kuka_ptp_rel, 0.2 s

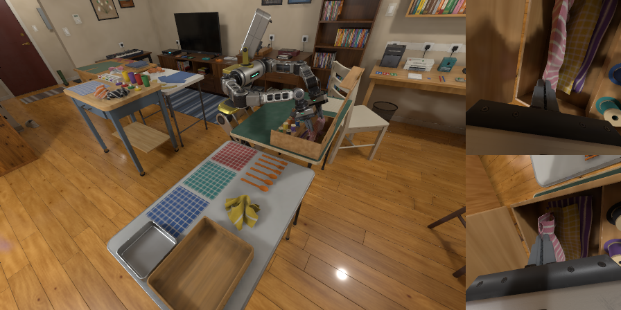R joints 93 39 -89 79 -107 69 -50, 631 -222 132, 50 3 -86, -86 -4 -50, 2. L joints 94 2 -93 59 73 -66 -28, 624 -51 126, 50 -15 -85, -86 -4 -50, 2. Torso joints 292. Base. Camera 899 -1179 728, -52 57 -63, 78 63 -7

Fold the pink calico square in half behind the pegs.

R: PTP_REL {A1 0.12, A2 0.51, A3 -0.25, A4 1.55, A5 -0.52, A6 0.95, A7 1.93}
R: GRIP(2.3)
L: PTP_REL {A1 -0.29, A2 0.07, A3 0.04, A4 -0.06, A5 0.17, A6 0.20, A7 -1.15}
L: GRIP(0.0)
